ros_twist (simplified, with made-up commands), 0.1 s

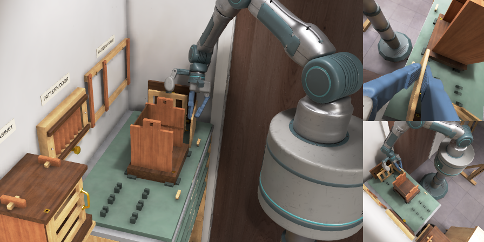R 551 -80 137, -24 43 -87, 87 50 0, 7. Base. Camera -259 1067 967, 51 -68 -52, -78 -62 5

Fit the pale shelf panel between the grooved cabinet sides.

twist: {linear: {x: 0.000, y: -0.007, z: 0.093}, angular: {x: 0.00, y: 0.00, z: 0.00}}
gripper: {position: 0.000}
cmd_vel: {linear: {x: 0.000, y: 0.000}, angular: {z: 0.00}}
